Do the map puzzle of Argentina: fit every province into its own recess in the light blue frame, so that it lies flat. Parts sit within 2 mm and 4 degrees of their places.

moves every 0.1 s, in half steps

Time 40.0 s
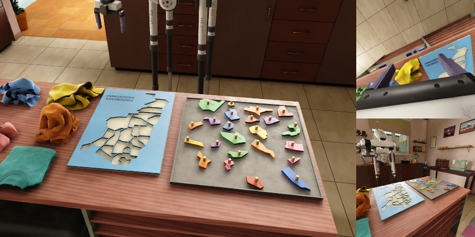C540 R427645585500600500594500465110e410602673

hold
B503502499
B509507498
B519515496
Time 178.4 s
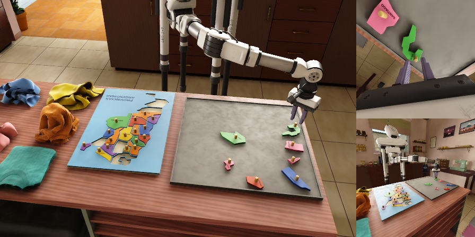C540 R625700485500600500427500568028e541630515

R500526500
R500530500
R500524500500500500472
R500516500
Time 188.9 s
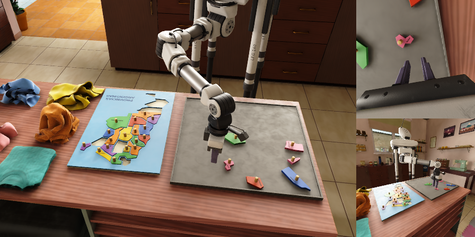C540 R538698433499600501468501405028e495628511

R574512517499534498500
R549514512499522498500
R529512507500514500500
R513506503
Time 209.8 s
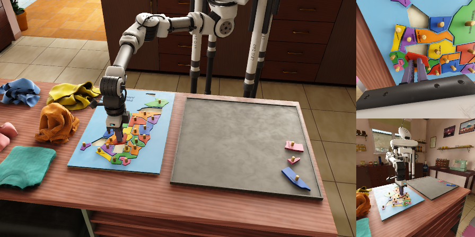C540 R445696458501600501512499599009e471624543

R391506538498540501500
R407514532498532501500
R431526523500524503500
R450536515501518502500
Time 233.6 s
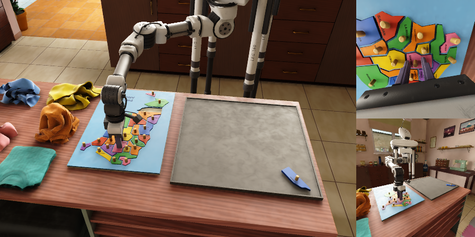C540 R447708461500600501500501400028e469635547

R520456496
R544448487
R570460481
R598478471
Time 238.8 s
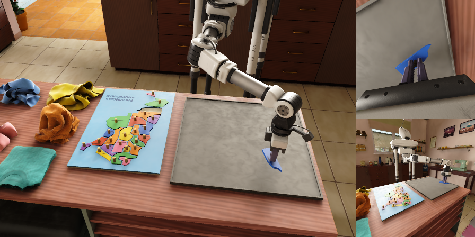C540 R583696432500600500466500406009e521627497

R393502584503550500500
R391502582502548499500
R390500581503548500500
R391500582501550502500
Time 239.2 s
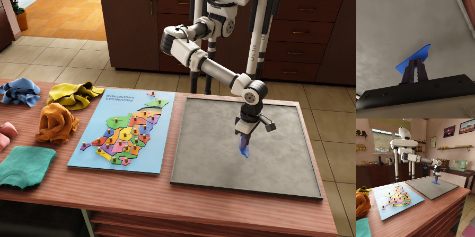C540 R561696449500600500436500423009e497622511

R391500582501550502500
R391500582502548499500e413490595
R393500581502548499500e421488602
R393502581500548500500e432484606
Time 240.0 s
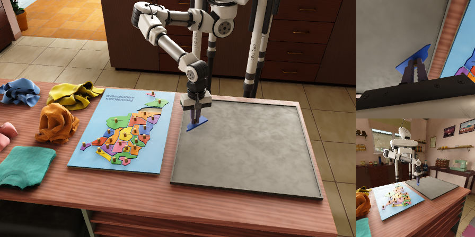C540 R517697482500600500402500481009e468615555

R394500580500548500500
R394500580501548502500
R393500581501548502500
R394500580500548500500
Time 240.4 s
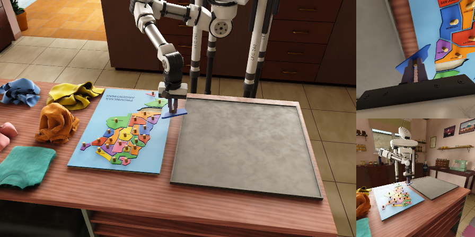C540 R498696497500600500401500512009e465612580

R402506573500544500500
R411512565500540500500
R425524554501534502500
R440534544501526502500
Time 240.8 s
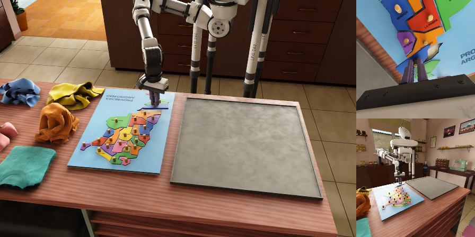C540 R478698512500600500409500541009e467612598

R462532529500516500500
R477524516500510500500
R489512506
hold
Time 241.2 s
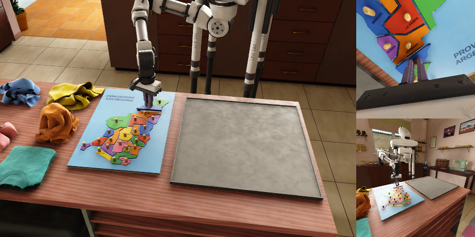C540 R471704517500600500414500551009e467614602

R500500500
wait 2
R500502500500502500500
R500506500
R500508500
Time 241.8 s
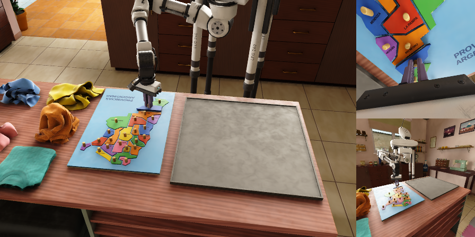C540 R471705517500600500415500552009e467615602

R500510500
hold
hold
hold
R500504500
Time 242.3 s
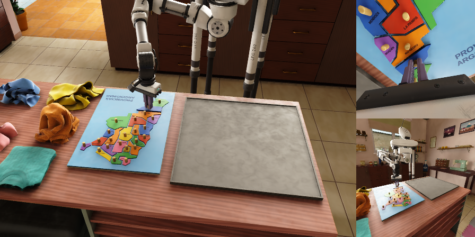C540 R471706517500600500415500552009e466615602

R500506500500500500519
hold
R500502500
hold
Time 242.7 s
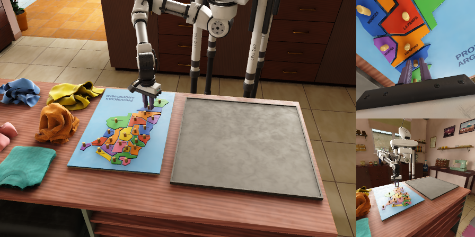C540 R471707517500600500415500552026e466616601

hold
hold
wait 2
R500480500
R500458500
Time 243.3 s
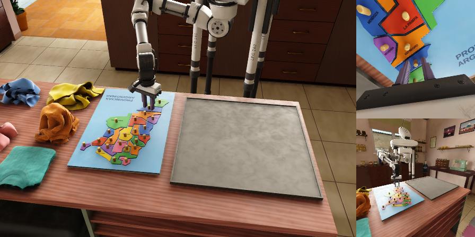C540 R471706517500600500415500552028e467615602

R500436500
R500426500
R500422500e514468514
R500422500e508488516
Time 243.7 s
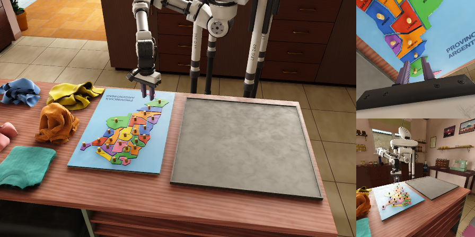C540 R471691517500600500414500552028e469608604

R500424500e504502517
R499430498e505496512
R500448500
R500466500
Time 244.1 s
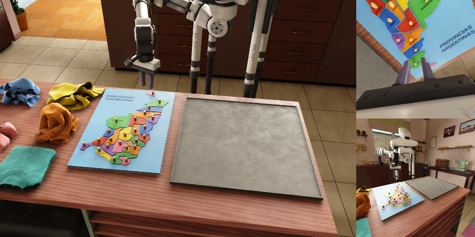C540 R471677517500600500414500552028e470607607

R500484500
hold
hold
hold
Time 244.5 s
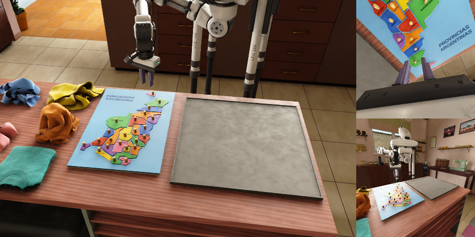C540 R471675517500600500414500552028e471606607

hold
hold
hold
hold
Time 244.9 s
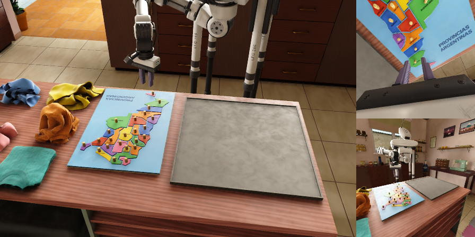C540 R471675517500600500414500552028e471606607

hold
hold
hold
hold
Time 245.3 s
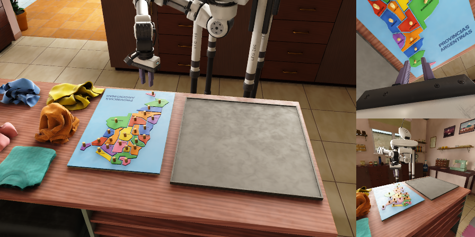C540 R471675517500600500414500552028e471606607

done
